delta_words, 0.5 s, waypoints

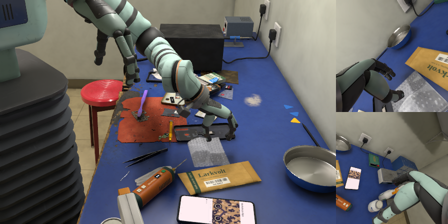R -87 224 518, 0 100 0, 69 0 -73, 81, tips 13 -10 103, 18 89 104, 3 90 105. L 133 501 716, 6 100 0, -99 6 -10, 37, tips 13 -15 104, 18 -65 105, 4 -65 105. Camera 555, 0 51 86, 100 0 0

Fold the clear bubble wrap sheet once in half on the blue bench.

R right 0 L left 1 up 5 tipleft 2 open 3t500501500i500499500m500499500
